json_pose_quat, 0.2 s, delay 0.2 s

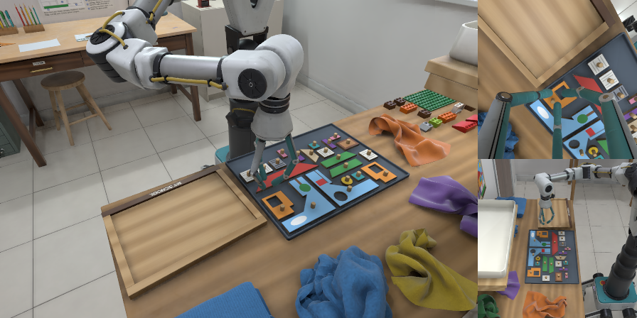R 530 -276 818, -1 0 -100, -37 93 0, 19, tips 0 -17 199, 13 8 199, -13 8 199. Base. Camera 912 -582 1288, -66 39 -64, 52 86 -1
{"arm": {"position": [0.530, -0.276, 0.818], "rotation": [0.003, 0.188, -0.982, -0.001], "gripper": 0.019, "thumb": [0.000, -0.017, 0.199], "index": [0.013, 0.008, 0.199], "middle": [-0.013, 0.008, 0.199]}, "base": [0.000, 0.000, 0.000]}

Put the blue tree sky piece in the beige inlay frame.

{"arm": {"position": [0.588, -0.197, 0.780], "rotation": [0.000, 0.331, -0.943, 0.000], "gripper": 0.022, "index": [0.015, 0.009, 0.199], "middle": [-0.015, 0.009, 0.199]}}
